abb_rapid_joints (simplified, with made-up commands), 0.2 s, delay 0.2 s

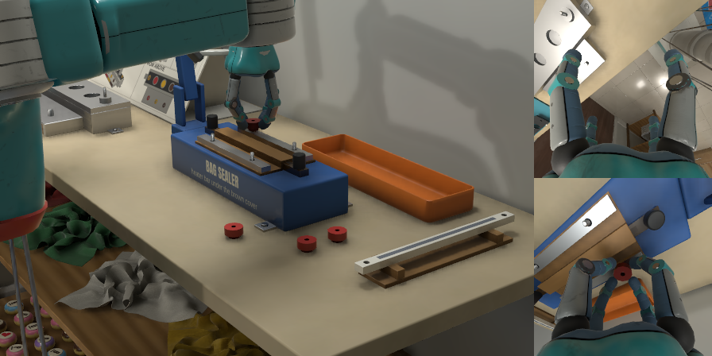R joints 92 23 -77 63 -87 87 -128, 539 -40 93, 0 0 -100, 99 12 0, 29, tips 0 -22 124, 21 0 124, 0 21 124, -21 0 123. L joints 72 91 -51 130 -72 94 -32, 339 337 191, 0 0 -100, 0 -100 0, 126, tips 0 73 123, 73 0 123, 0 -73 123, -73 0 123. Torso joints 381. Camera -275 -1090 495, 58 73 -35, 78 -63 -2
T_ROB_R: MoveAbsJ [92.4,22.6,-76.9,63.3,-86.9,86.8,-128.2], v10, fine, tool0;
T_ROB_R: g_MoveTo 29.0;
T_ROB_R: Set_thumb [0.0,-21.7,123.6];
T_ROB_R: Set_index [21.3,0.0,124.1];
T_ROB_R: Set_middle [0.0,20.7,123.9];
T_ROB_R: Set_ring [-20.8,0.0,123.1];
T_ROB_L: MoveAbsJ [72.3,91.2,-51.4,129.6,-72.3,93.8,-32.4], v10, fine, tool0;
T_ROB_L: g_MoveTo 126.1;
T_ROB_L: Set_thumb [0.0,72.7,123.1];
T_ROB_L: Set_index [72.8,0.0,123.1];
T_ROB_L: Set_middle [0.0,-72.8,123.1];
T_ROB_L: Set_ring [-72.8,0.0,123.1];
Set_torso [381.0];

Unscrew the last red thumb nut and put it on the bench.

T_ROB_R: MoveAbsJ [92.7,23.0,-77.6,63.9,-86.4,86.1,-75.2], v20, fine, tool0;
T_ROB_R: g_MoveTo 35.8;
T_ROB_R: Set_thumb [0.0,-23.9,123.1];
T_ROB_R: Set_index [25.6,0.0,123.2];
T_ROB_R: Set_middle [0.0,25.0,122.9];
T_ROB_R: Set_ring [-24.3,0.0,123.1];
